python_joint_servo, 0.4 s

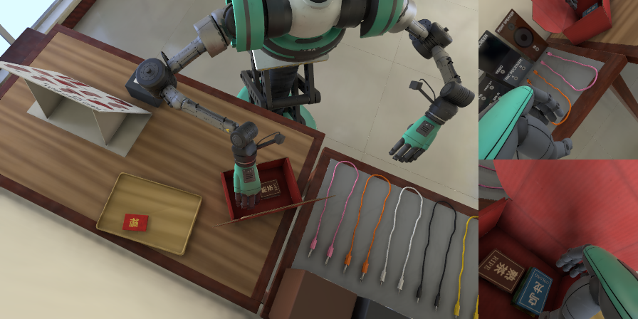R joints 54 68 -43 122 48 -76 43, 519 -269 86, -1 -10 -100, 100 4 -1, 75, tips 15 2 124, 21 92 125, 4 93 126, -12 89 122, -28 88 109. L joints 25 59 -4 121 80 -73 -24, 481 240 109, 12 -2 -99, -58 81 -9, 35, tips 15 -22 124, 21 -72 125, 4 -72 125, -12 -72 121, -27 -74 109. Torso joints 183. Base. Camera 720 -365 975, -32 9 -94, 19 98 3
right.servo_j([0.945, 1.185, -0.756, 2.132, 0.841, -1.332, 0.747])
right.gripper.move(0.075)
right.move_thumb(0.015, 0.002, 0.124)
right.move_index(0.021, 0.092, 0.125)
right.move_middle(0.004, 0.093, 0.126)
right.move_ring(-0.012, 0.089, 0.122)
right.move_little(-0.028, 0.088, 0.109)
left.servo_j([0.441, 1.029, -0.077, 2.104, 1.398, -1.277, -0.422])
left.gripper.move(0.035)
left.move_thumb(0.015, -0.022, 0.124)
left.move_index(0.021, -0.072, 0.125)
left.move_middle(0.004, -0.072, 0.125)
left.move_ring(-0.012, -0.072, 0.121)
left.move_little(-0.027, -0.074, 0.109)
torso.move(0.183)
base.move(0.000, 0.000, 0.000)

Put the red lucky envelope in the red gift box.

right.servo_j([0.927, 1.368, -0.641, 2.089, 1.028, -1.271, 0.729])
right.gripper.move(0.078)
right.move_thumb(0.015, 0.000, 0.124)
right.move_index(0.021, 0.093, 0.125)
right.move_middle(0.004, 0.094, 0.126)
right.move_ring(-0.012, 0.094, 0.122)
right.move_little(-0.028, 0.095, 0.107)
left.move_thumb(0.016, -0.022, 0.125)
left.move_index(0.022, -0.072, 0.126)
left.move_middle(0.004, -0.071, 0.125)
left.move_ring(-0.012, -0.072, 0.122)
